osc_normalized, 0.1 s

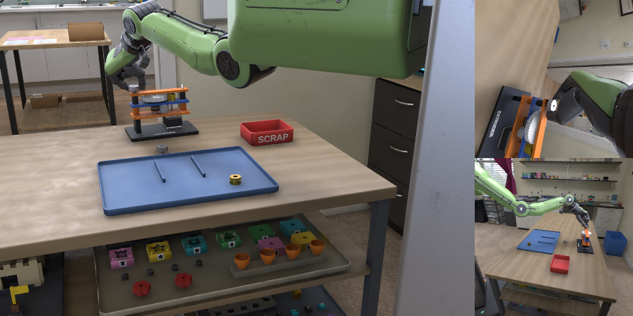R 712 -402 988, 16 -65 -74, 93 36 -12, 10, tips 15 30 124, 15 66 126, 6 45 63, -10 43 56. Base. Camera -135 445 1245, 51 -78 -36, -84 -54 -1

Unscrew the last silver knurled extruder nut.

[-0.002, -0.002, 0.004, 0.085, 0.014, -0.078, 0.77, -0.003, -0.012, 0.000, -0.001, 0.017, 0.001, 0.000, 0.000, 0.000, 0.000, 0.000, 0.000, 0.000, 0.000, 0.000]
